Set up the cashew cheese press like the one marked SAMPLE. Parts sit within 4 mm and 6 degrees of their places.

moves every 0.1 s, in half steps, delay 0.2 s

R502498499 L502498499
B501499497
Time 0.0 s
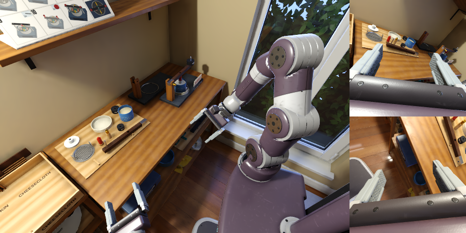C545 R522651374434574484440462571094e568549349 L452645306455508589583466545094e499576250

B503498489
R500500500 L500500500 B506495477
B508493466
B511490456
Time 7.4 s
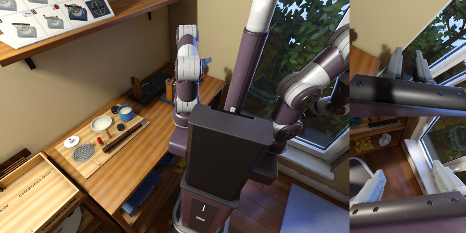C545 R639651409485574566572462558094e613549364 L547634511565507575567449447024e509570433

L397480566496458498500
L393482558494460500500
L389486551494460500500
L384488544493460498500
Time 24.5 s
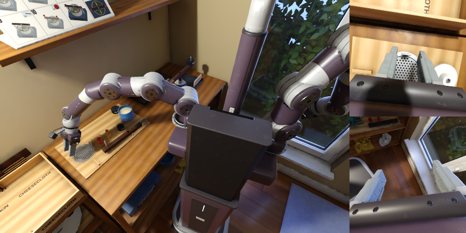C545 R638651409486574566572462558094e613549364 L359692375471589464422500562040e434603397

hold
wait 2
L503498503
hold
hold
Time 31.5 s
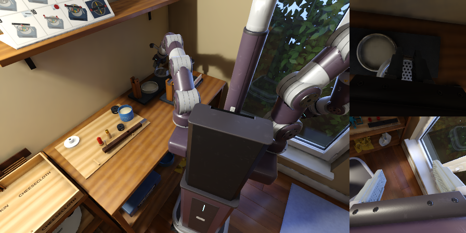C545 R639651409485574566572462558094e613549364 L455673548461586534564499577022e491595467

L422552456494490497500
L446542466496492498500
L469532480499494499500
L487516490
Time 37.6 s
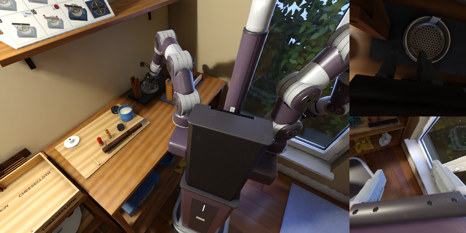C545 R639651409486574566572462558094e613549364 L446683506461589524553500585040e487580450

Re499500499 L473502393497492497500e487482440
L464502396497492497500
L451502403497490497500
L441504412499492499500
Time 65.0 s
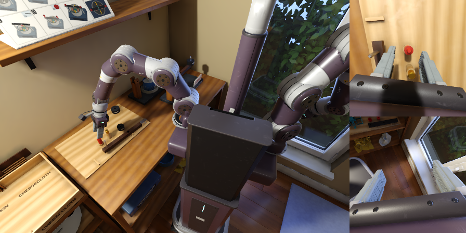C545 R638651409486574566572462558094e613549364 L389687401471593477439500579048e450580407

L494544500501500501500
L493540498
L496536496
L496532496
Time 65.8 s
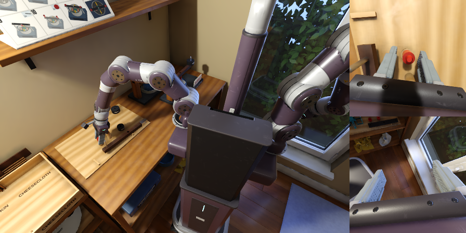C545 R638651409486574566572462558094e613549364 L387703400471593477439500579042e443593407

hold
hold
hold
L503498500499500501460
L503498500499500501460
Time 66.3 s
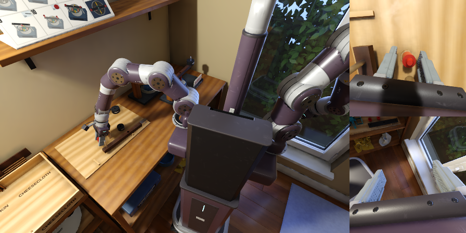C545 R638651409486574566572462558094e613549364 L386704400470593478439500579042e443593407

L503498500500500500468
hold
hold
hold
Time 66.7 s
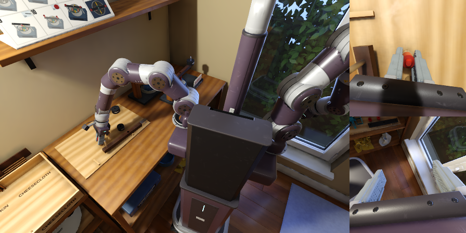C545 R638651409486574566572462558094e613549364 L386704400470593477439500579021e443593407

L504474499
L507448502
L518432516500504500500
L530426535500510500500
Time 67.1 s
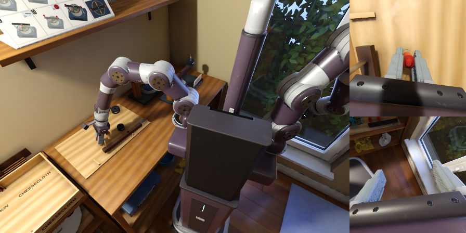C545 R638651409486574566572462558094e613549364 L387699400470593477439500579021e445589407

L547432555500516500500
L558440569499520499500
L562444574500520497500
L563444575501520499500
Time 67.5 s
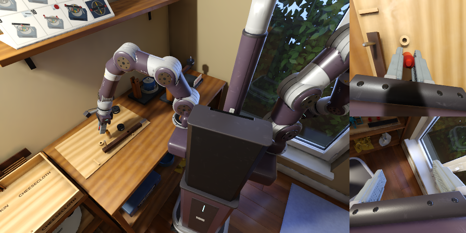C545 R638651409486574566572462558094e613549364 L396684411467592480448500585021e455576411

L563444575501522499500
L563444575501522499500
L563446575500522497500
L563446575500522497500
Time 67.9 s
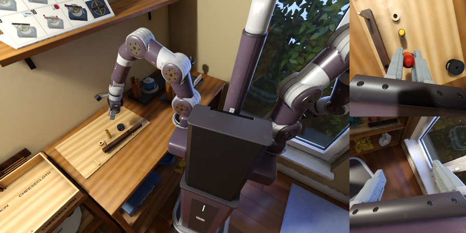C545 R638651409486574566572462558094e613549364 L409672426464592486462500592021e469565416

L563448578501522499500
L562452582501522499500
L559460588501524499500
L557468592501526499500
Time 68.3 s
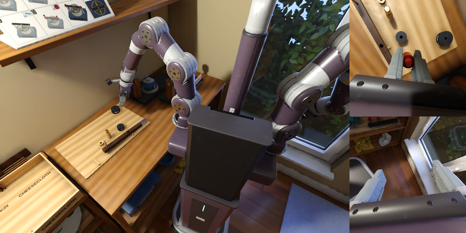C545 R639651409486574566572462558094e613549364 L422661443463592491477500597021e481558418

L552478597501526499500
L546490603501526499500
L541504607501526499500
L534512608501526499500
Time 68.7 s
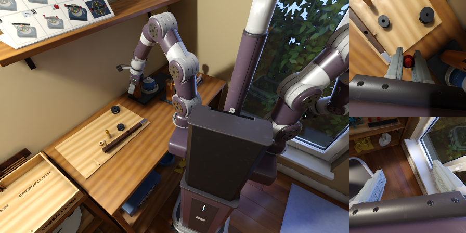C545 R639651409486574566572462558094e613549364 L431657460462593497493500600021e486556422

L530520610501526499500
L527528607501524499500
L525530607503524500500
L525530607503526500500
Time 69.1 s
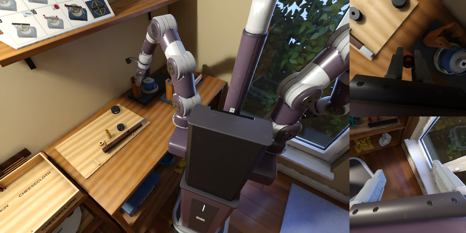C545 R639651409486574566572462558094e613549364 L439661486463593504513501599021e486563437

L526530605501526501500
L526530605503524500500
L523528600503522500500
L521526594503522500500
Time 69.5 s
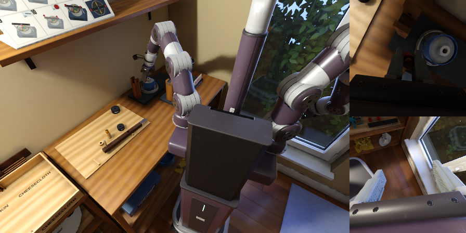C545 R639651409486574566572462558094e613549364 L444668508465593510530501595021e486574451

L517520573503518500500
L513512548503512500500
L508504523
hold
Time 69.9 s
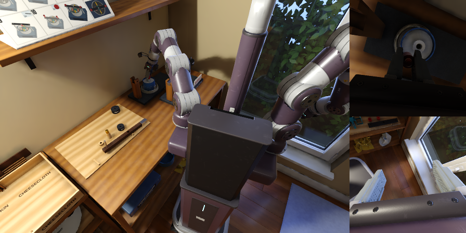C545 R639651409486574566572462558094e613549364 L447673524467593515542501591021e487584459

hold
hold
hold
hold
hold
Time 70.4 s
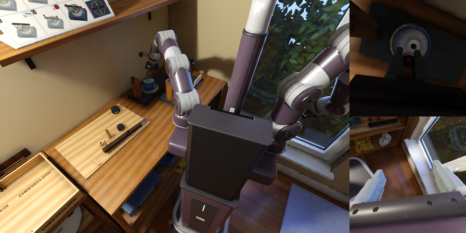C545 R639651409486574566572462558094e613549364 L448673525467593516543500591021e487584460

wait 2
L488500511
L480506525
L481512526499502501500
L487512518
L494506508500500500500
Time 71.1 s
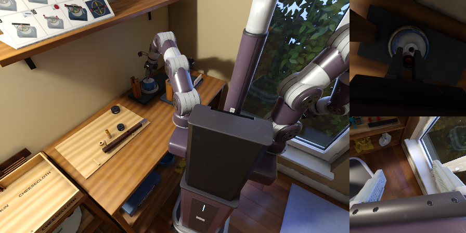C545 R639651409486574566572462558094e613549364 L445674529467593515542500591021e485590463

hold
hold
L502498496
hold
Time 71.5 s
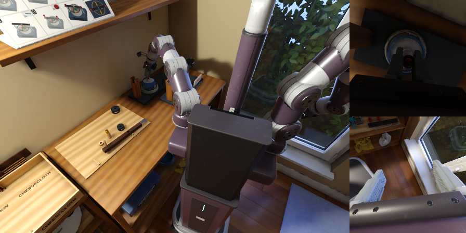C545 R639651409486574566572462558094e613549364 L444676531467593515543501590021e484592464

L501502499
L501506499
L501508499
L501508499
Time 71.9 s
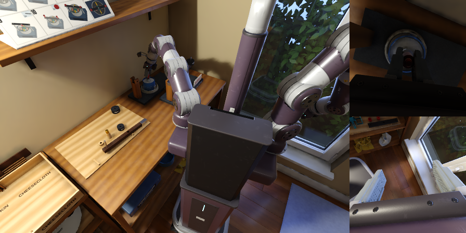C545 R639651409486574566572462558094e613549364 L444677531467593515543501590021e484592464

L501508499
L501508499
L500508497
L500506497
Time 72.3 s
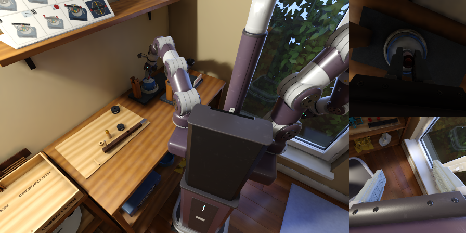C545 R639651409486574566572462558094e613549364 L444679531467593515543501590021e484594465

L500504497
hold
hold
L500498500
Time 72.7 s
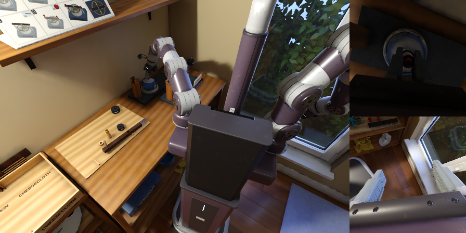C545 R639651409486574566572462558094e613549364 L444680531467593515543501590021e484594465

hold
hold
L500498497
L500498497501500501521
hold
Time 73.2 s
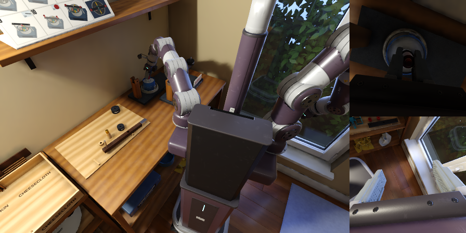C545 R639651409486574566572462558094e613549364 L444680531467593515543501590021e484594465

L500498497500500500500
hold
hold
hold
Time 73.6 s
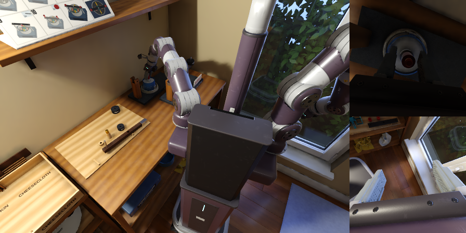C545 R639651409486574566572462558094e613549364 L444680531466593515543501590042e484594465

L504476496
L509452492500498500500
L510434479500494500500
L506430463500490500500
L497440433500478500500
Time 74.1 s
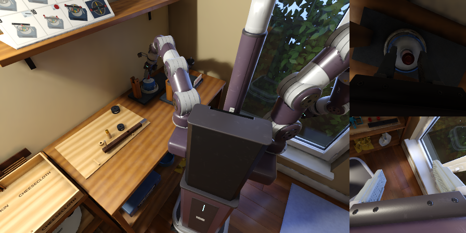C545 R639651409486574566572462558094e613549364 L445674530466593515542501591042e486588462

L489456408500468500500
L487476394499464499500
L487492391499462499500
L485508389499460499500
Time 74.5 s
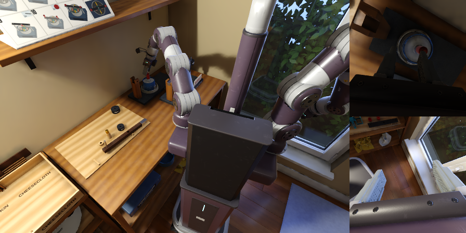C545 R639651409486574566572462558094e613549364 L444662515464593509525500597042e487574452

L485520389497460500500
L487530394497462500500
L487538394500462500500
L487542396500462500500
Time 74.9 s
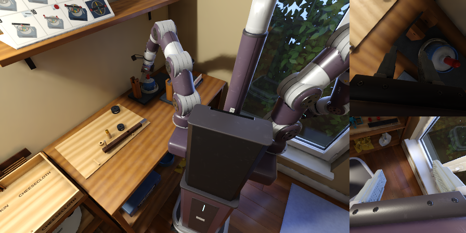C545 R639651409486574566572462558094e613549364 L441665492463593499497500600042e486568443

L488544398499464499500
L489544399497464500500
L489546399499464501500
L489546399500464500500
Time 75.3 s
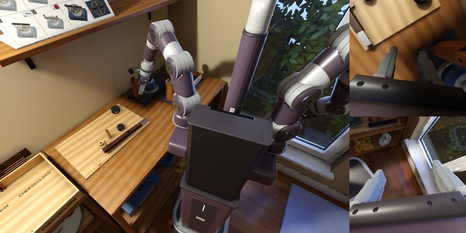C545 R639651409486574566572462558094e613549364 L438673473464593490474500597042e483568439

L488544401500464500500
L489544399497466500500
L489544402499466501500
L491542406500466500500
